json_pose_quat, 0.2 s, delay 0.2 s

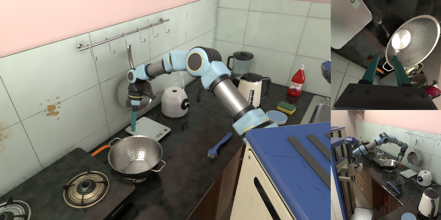R 587 -611 169, 18 30 -94, -9 95 29, 39. Camera 525 291 857, -9 -83 -56, -99 12 -3
{"arm": {"position": [0.587, -0.611, 0.169], "rotation": [0.095, -0.030, 0.984, 0.149], "gripper": 0.039}}

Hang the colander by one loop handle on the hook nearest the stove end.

{"arm": {"position": [0.589, -0.604, 0.162], "rotation": [0.079, -0.040, 0.983, 0.162]}}
